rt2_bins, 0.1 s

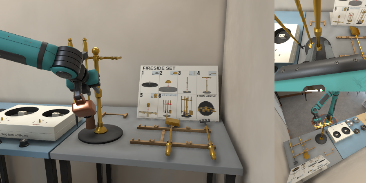R 513 -447 219, 80 6 -60, 23 -95 21, 26. Base. Camera -295 -881 425, 93 29 -23, 29 -96 -2

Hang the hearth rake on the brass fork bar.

0 127 110 123 104 130 147 194 128 128 128
